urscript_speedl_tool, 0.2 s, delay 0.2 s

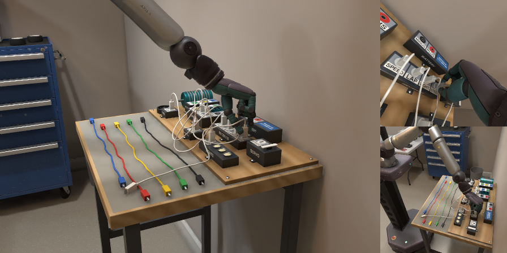R 128 313 841, 17 94 -29, 96 -9 28, 0, tips 12 38 123, 16 60 126, 6 45 63, -10 43 56, -22 42 51. Base. Camera 1190, -1 34 94, 100 2 0

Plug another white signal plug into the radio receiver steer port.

speedl(in_tool([-0.001, 0.000, 0.003, 0.00, 0.00, 0.06]), a=5)
rq_move(255)
set_thumb([0.000, 0.000, 0.000])
set_index([0.000, 0.000, 0.000])
set_middle([0.000, 0.000, 0.000])
set_ring([0.000, 0.000, 0.000])
set_little([0.000, 0.000, 0.000])
set_base([0.000, 0.000, 0.00])
